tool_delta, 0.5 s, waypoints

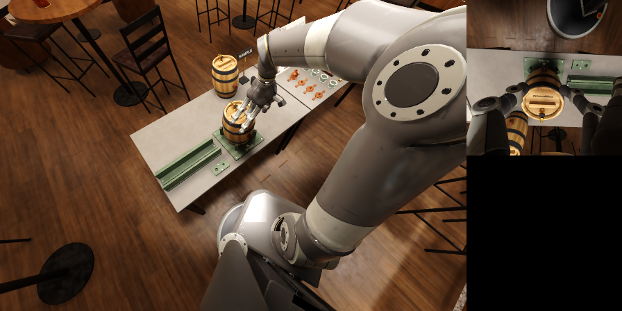R 111 556 464, 0 100 1, -78 0 -63, 59, tips 0 -42 176, 30 125 157, 0 40 178, -30 125 157. Base. Camera 917, 0 91 42, 100 0 0

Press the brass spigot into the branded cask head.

R510501498500501500501t500499500i500500500m500500500r500500500 B500500500
